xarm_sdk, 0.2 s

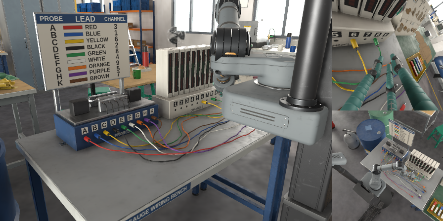R 506 -385 107, 39 -70 -59, 29 -52 81, 27. Base. Camera -257 768 480, 69 -65 -33, -69 -73 0
arm.set_servo_cartesian([506.0, -385.0, 107.4, 126.2, 0.0, 29.2])
arm.set_gripper_position(178)
base.move(0.0, 0.0, 0.0)

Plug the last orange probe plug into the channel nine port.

arm.set_servo_cartesian([500.7, -397.9, 99.3, 126.2, 0.0, 16.7])
